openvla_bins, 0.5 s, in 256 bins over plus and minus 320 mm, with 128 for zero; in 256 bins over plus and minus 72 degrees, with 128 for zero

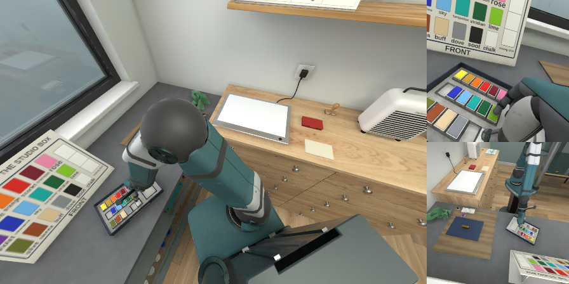R -365 248 652, -16 83 54, -71 -47 52, 17, tips 15 23 124, 16 66 124, 6 43 74. Base. Camera 710, 0 -59 -81

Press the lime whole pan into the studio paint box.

129 123 123 128 129 129 61 128 128 128 127 131 128 128 128 128 128 128 128
